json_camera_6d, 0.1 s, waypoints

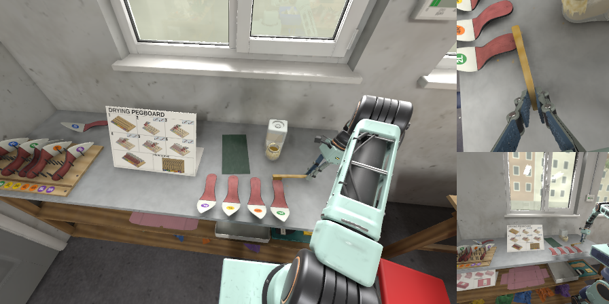R 377 107 867, -40 73 56, 6 -59 81, 13. Base. Head 6 49. Camera 763, 0 -66 -75
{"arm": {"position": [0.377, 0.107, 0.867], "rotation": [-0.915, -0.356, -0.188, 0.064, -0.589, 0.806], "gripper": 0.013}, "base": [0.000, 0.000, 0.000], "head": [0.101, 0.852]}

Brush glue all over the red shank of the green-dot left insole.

{"arm": {"position": [0.377, 0.135, 0.819], "rotation": [-0.917, -0.330, -0.223, 0.072, -0.689, 0.721], "gripper": 0.010}, "base": [0.000, 0.000, 0.000], "head": [0.098, 0.850]}
